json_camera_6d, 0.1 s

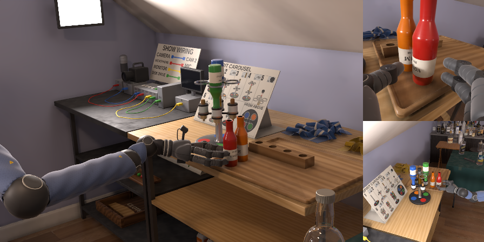R 140 114 1801, 99 10 9, 6 27 -96, 71, tips 0 -47 176, 15 46 178, -15 46 178. Base. Camera 663, -6 -96 -27
{"arm": {"position": [0.140, 0.114, 1.801], "rotation": [0.118, -0.958, -0.261, 0.060, 0.269, -0.961], "gripper": 0.071, "thumb": [0.000, -0.047, 0.176], "index": [0.015, 0.046, 0.178], "middle": [-0.015, 0.046, 0.178]}, "base": [0.000, 0.000, 0.000]}

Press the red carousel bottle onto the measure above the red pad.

{"arm": {"position": [0.156, 0.115, 1.803], "rotation": [0.119, -0.958, -0.261, 0.063, 0.270, -0.961], "gripper": 0.069, "thumb": [0.000, -0.046, 0.176], "index": [0.015, 0.044, 0.178], "middle": [-0.015, 0.044, 0.178]}, "base": [0.000, 0.000, -0.001]}
